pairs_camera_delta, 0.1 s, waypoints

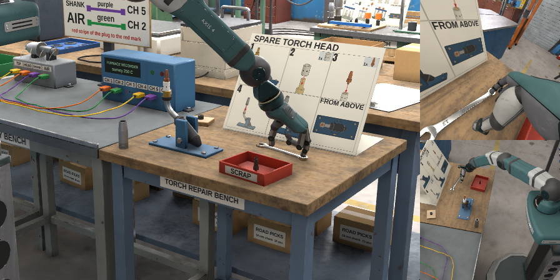R 201 19 1777, -8 76 64, 91 32 -26, 47, tips 15 4 124, 15 89 125, 6 44 74. Base. Camera 582, 1 -95 -30

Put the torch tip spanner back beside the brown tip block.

position x=-3 y=-2 z=+7 rotation rx=+0.0 ry=+0.3 rz=+0.1 grip=-1 thumb thumb_x=+0 thumb_y=+0 thumb_z=+0 index index_x=+0 index_y=+0 index_z=+0 middle middle_x=+0 middle_y=-1 middle_z=-1 | base forward=+1 left=+0 turn_left=+0.0
